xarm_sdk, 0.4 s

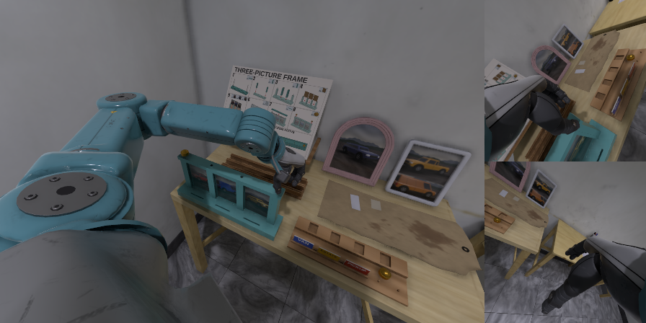R 395 -334 283, 0 0 -100, 100 0 0, 96, tips 15 -12 123, 21 106 124, 4 106 125. L 444 274 220, 0 0 -100, -100 7 0, 40, tips 15 -20 125, 21 -74 126, 4 -74 125. Base. Head 51 39. Camera 119 66 603, 49 60 -63, 77 -64 0
right.set_servo_cartesian([395.5, -333.8, 282.5, -179.9, 0.1, 90.0])
right.set_gripper_position(850)
right.move_thumb(15.1, -12.0, 123.1)
right.move_index(21.2, 105.6, 124.2)
right.move_middle(4.1, 106.3, 125.3)
left.set_servo_cartesian([443.7, 274.0, 219.6, -179.9, 0.2, -93.9])
left.set_gripper_position(352)
left.move_thumb(15.4, -19.6, 124.5)
left.move_index(21.4, -74.3, 125.8)
left.move_middle(4.3, -74.4, 125.2)
base.move(0.0, 0.0, 0.0)
head.move(50.6, 39.4)

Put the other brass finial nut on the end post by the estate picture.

right.set_servo_cartesian([395.5, -333.8, 282.8, -180.0, 0.0, 90.0])
right.move_thumb(15.0, -12.0, 123.1)
right.move_middle(4.0, 106.3, 125.3)
left.set_servo_cartesian([486.3, 159.5, 219.6, -180.0, 0.2, -103.0])
left.move_thumb(15.5, -19.4, 124.6)
left.move_index(21.3, -74.4, 125.8)
base.move(-0.1, 0.0, 0.0)
